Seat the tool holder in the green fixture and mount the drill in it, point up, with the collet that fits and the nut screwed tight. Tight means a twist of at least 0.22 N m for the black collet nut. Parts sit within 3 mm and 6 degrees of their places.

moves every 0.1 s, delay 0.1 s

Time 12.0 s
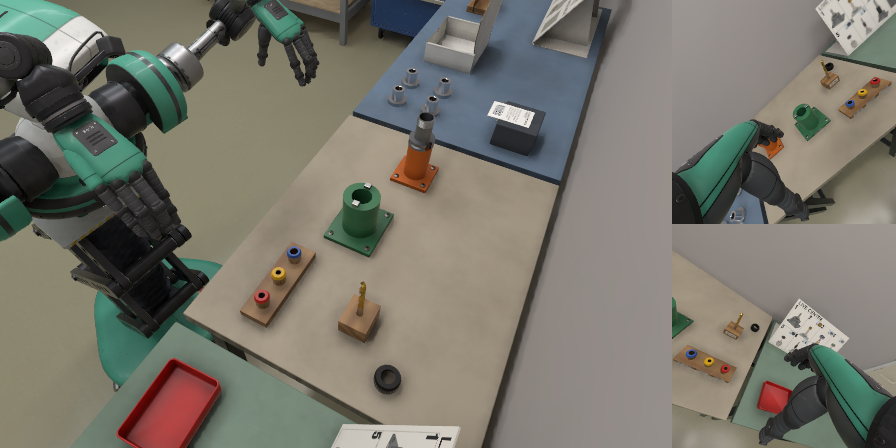C551 R428618360500600500581500441096t515488623i521606624m504606625r487607622l472604602e341610340 L470630466501600500419500558096t515512623i521394624m504394625r487393622l472396602e432638541

hold
B502500500
B507499500
B515498500
B522497500
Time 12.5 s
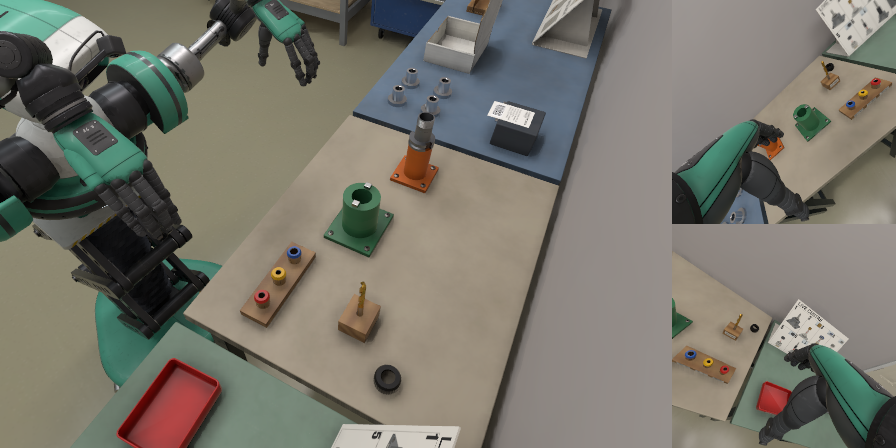C551 R429618359500600500581500441096t515488623i521606624m504606625r487607622l472604602e342610339 L471630466501600500419501558096t515512623i521394624m504394625r487393622l472396602e433638540

L503501497 B527497500
R502501498 B531496500
B535496500
B537495500
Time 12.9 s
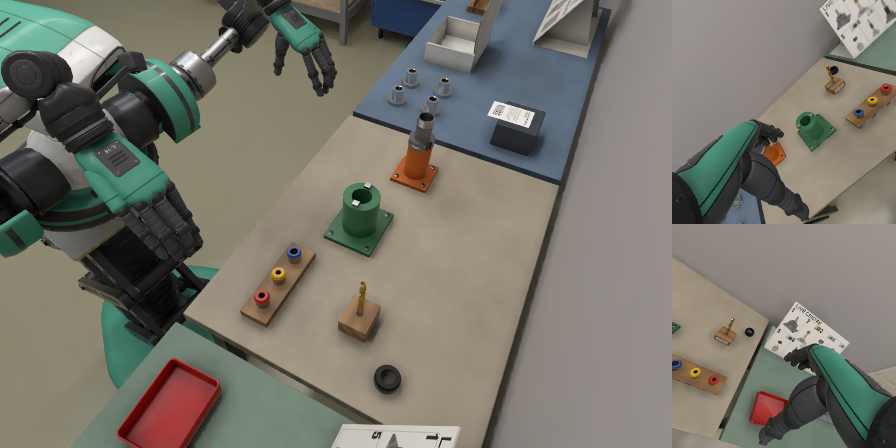C551 R439618350500600500581500441096t515488623i521606624m504606625r487607622l472604602e350610331 L480630456501600500419500558096t515512623i521394624m504394625r487393622l472396602e441638532

B537495499
B536496500
B534496500
B529496500
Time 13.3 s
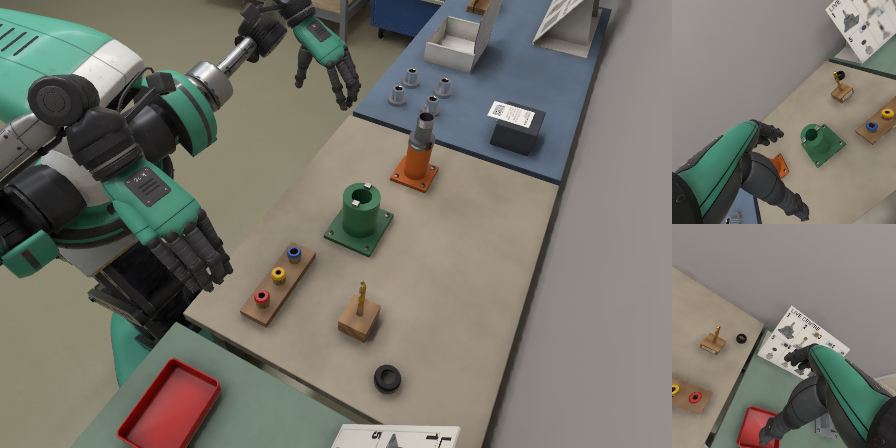C551 R451618338500600500581500441096t515488623i521606624m504606625r487607622l472604602e362610320 L492630445501600500419500558096t515512623i521394624m504394625r487393622l472396602e453638521

B523497500
B517498500
B511499500
hold
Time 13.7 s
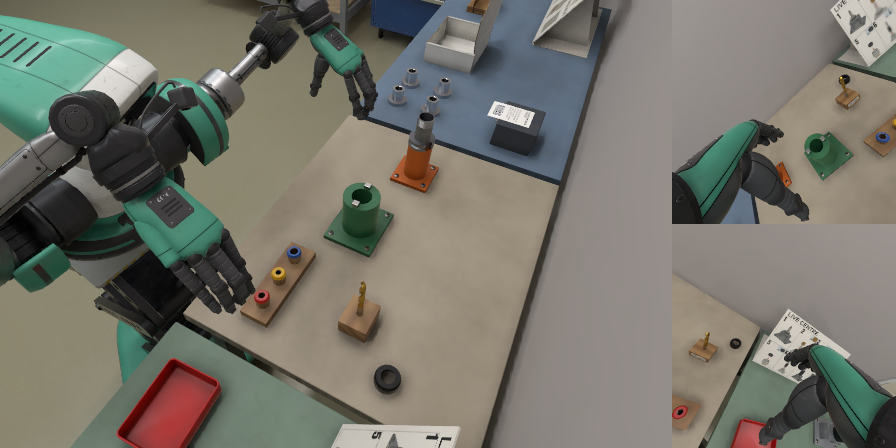C551 R458618332500600500581500441096t515488623i521606624m504606625r487607622l472604602e370610313 L499630438500600500419500558096t515512623i521394624m504394625r487393622l472396602e460638514

hold
hold
hold
hold
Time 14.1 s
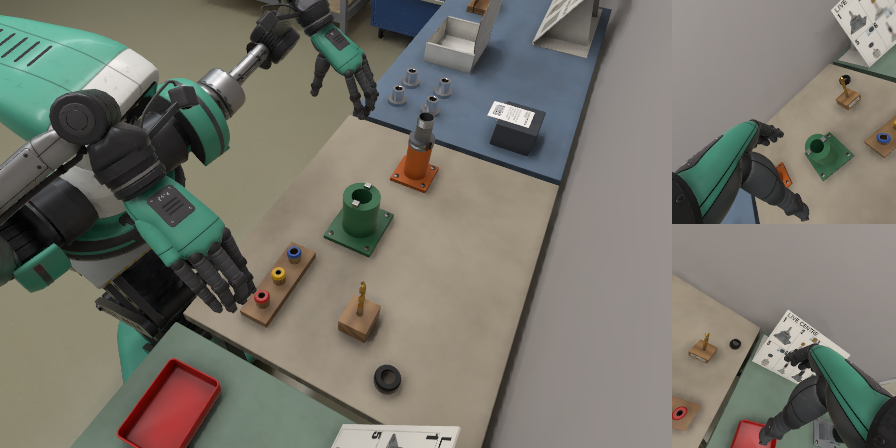C551 R458618332500600500581500441096t515488623i521606624m504606625r487607622l472604602e371610312 L499630439501600500419501558096t515512623i521394624m504394625r487393622l472396602e461638513

hold
hold
hold
hold
